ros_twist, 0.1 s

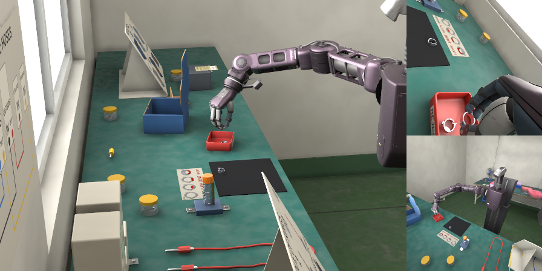R 562 -389 69, 0 0 -100, 70 71 0, 15, tips 12 24 105, 20 52 106, 5 51 105, -9 35 50, -18 35 45. Base. Camera 332 1583 819, 14 -92 -37, -99 -14 -2

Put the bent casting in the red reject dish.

twist: {linear: {x: 0.000, y: 0.000, z: 0.000}, angular: {x: 0.00, y: 0.00, z: 0.00}}
gripper: {position: 0.000}
thumb: {thumb_x: 0.000, thumb_y: 0.000, thumb_z: 0.000}
index: {index_x: 0.000, index_y: 0.000, index_z: 0.000}
middle: {middle_x: 0.000, middle_y: 0.000, middle_z: 0.000}
ring: {ring_x: 0.000, ring_y: 0.000, ring_z: 0.000}
little: {little_x: 0.000, little_y: 0.000, little_z: 0.000}
cmd_vel: {linear: {x: 0.000, y: 0.000}, angular: {z: 0.00}}
